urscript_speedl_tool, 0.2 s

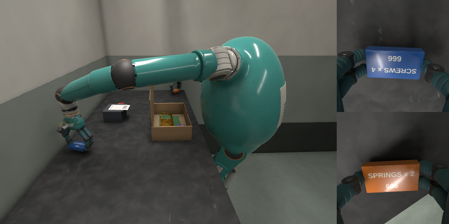R 63 459 1459, 0 100 2, 63 -2 78, 69, tips 0 -45 146, 12 41 146, -12 41 146. L -394 461 647, 1 100 0, -97 1 24, 69, tips 0 45 145, 12 -41 146, -12 -41 146. Base. Camera 495, 0 42 91, 100 -1 0

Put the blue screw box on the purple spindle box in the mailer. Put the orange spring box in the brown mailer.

speedl(in_tool([0.001, 0.002, -0.178, 0.00, 0.00, 0.00]), a=5) # right
rq_move(146) # right
set_thumb([0.000, 0.000, 0.000]) # right
set_index([0.000, 0.000, 0.000]) # right
set_middle([0.000, 0.000, 0.000]) # right
speedl(in_tool([-0.008, -0.006, -0.209, 0.00, 0.00, 0.00]), a=5) # left
rq_move(144) # left
set_thumb([0.000, 0.000, 0.000]) # left
set_index([0.000, 0.000, 0.000]) # left
set_middle([0.000, 0.000, 0.000]) # left
set_base([0.000, 0.000, 0.00])
